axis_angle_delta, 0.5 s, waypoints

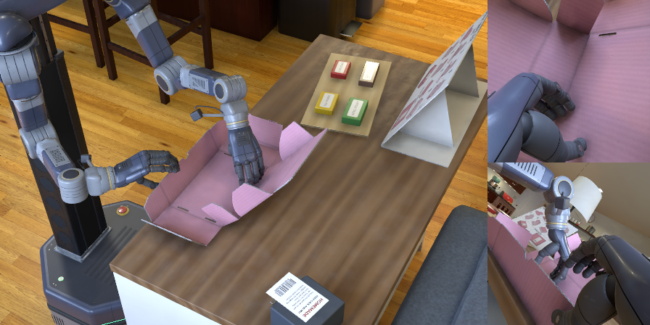R 431 -143 79, 54 53 -65, 40 52 75, 58, tips 11 11 124, 21 84 125, 4 84 125, -12 84 122, -28 87 109. L 576 -10 18, 1 0 -100, -71 70 -1, 39, tips 16 -20 124, 21 -74 126, 4 -74 126, -12 -75 122, -27 -77 110. Base. Camera 1286 -1171 1320, -38 63 -68, 87 48 -4

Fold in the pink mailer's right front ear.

right position: -1.0 -5.3 -2.0; rotation: -0.71 -0.21 -0.67 16.2; gripper: 5.9; thumb: 0.2 -0.1 0.0; index: 0.0 0.0 0.0; ring: 0.0 -0.1 0.0; little: 0.0 0.0 0.0
left position: -0.4 0.2 -1.9; rotation: 0.33 0.94 0.04 1.6; gripper: 4.5; thumb: -0.3 0.3 0.0; index: 0.1 -0.5 0.1; middle: 0.0 -0.1 0.1; ring: 0.0 0.0 0.0; little: 0.0 0.0 0.0
base: 0.0 0.0 0.0
